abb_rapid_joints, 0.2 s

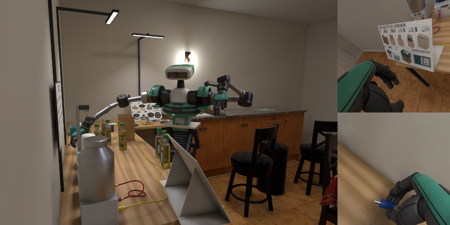R joints 66 76 -88 59 -86 25 -159, 514 -640 50, 15 13 -98, 83 -56 5, 11, tips 15 33 124, 24 59 125, 7 60 125, -9 40 60, -20 40 54. L joints 72 86 -43 115 82 -82 29, 445 374 355, 0 0 -100, -100 -3 0, 32, tips 15 -23 124, 24 -70 125, 6 -70 125, -10 -40 66, -22 -40 60. Torso joints 334. Base. Camera 1750 583 547, -92 -36 -15, -37 93 1
T_ROB_R: MoveAbsJ [65.7,75.6,-87.9,58.9,-86.3,25.1,-158.6], vmax, fine, tool0;
T_ROB_R: g_MoveTo 10.9;
T_ROB_R: Set_thumb [14.6,33.4,124.3];
T_ROB_R: Set_index [24.1,58.9,125.5];
T_ROB_R: Set_middle [6.6,59.8,124.9];
T_ROB_R: Set_ring [-9.4,40.1,60.2];
T_ROB_R: Set_little [-20.4,39.8,54.0];
T_ROB_L: MoveAbsJ [71.5,86.2,-43.3,114.7,81.6,-81.6,29.2], vmax, fine, tool0;
T_ROB_L: g_MoveTo 31.6;
T_ROB_L: Set_thumb [15.2,-23.3,123.8];
T_ROB_L: Set_index [24.0,-69.6,125.1];
T_ROB_L: Set_middle [6.3,-70.1,125.0];
T_ROB_L: Set_ring [-9.9,-39.9,65.9];
T_ROB_L: Set_little [-21.6,-39.6,59.6];
Set_torso [334.3];
Set_base [0.0,0.0,0.0];

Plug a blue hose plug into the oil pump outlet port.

T_ROB_R: MoveAbsJ [68.5,78.2,-86.7,62.3,-89.3,29.0,-156.5], vmax, fine, tool0;
T_ROB_R: g_MoveTo 0.0;
T_ROB_R: Set_thumb [16.6,49.0,119.3];
T_ROB_R: Set_index [22.2,49.7,122.0];
T_ROB_R: Set_middle [5.9,53.1,122.1];
T_ROB_R: Set_ring [-9.9,40.6,57.4];
T_ROB_R: Set_little [-20.4,39.7,52.4];
T_ROB_L: g_MoveTo 32.0;
T_ROB_L: Set_thumb [14.9,-22.6,123.8];
T_ROB_L: Set_index [24.1,-69.6,125.1];
T_ROB_L: Set_middle [6.4,-70.4,124.9];
T_ROB_L: Set_ring [-10.0,-40.5,65.5];
T_ROB_L: Set_little [-21.4,-39.6,59.6];
Set_base [-0.1,-0.2,0.0];
